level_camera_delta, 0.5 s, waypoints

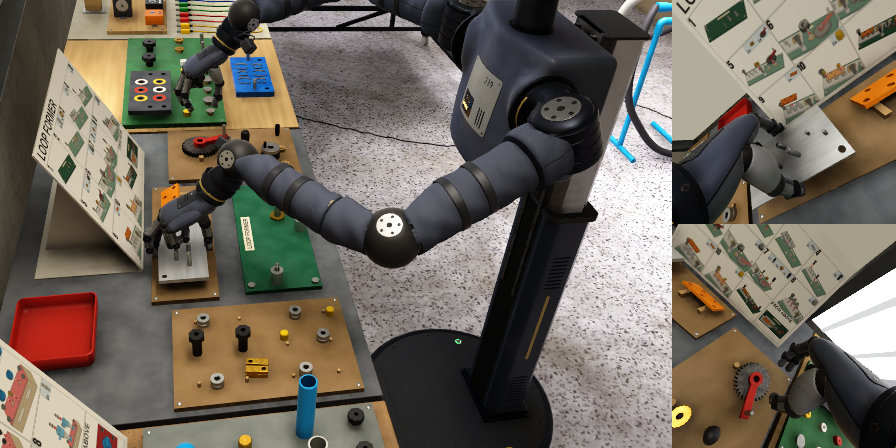R -248 779 1456, 0 100 0, -93 0 -36, 42, tips 15 18 124, 24 75 125, 6 75 125, -10 40 66, -21 39 60. L -223 853 1028, 0 100 0, 98 0 21, 83, tips 16 1 125, 23 -98 127, 6 -96 125, -10 -40 61, -21 -40 55. Base. Camera 890, 5 60 80, 100 -8 0

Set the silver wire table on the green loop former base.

R500499501499500500499i500500500m500500500r500500499l501500499 L586463518500502500485t500470499i499510502m500517499r500500497l500499497 B500500501
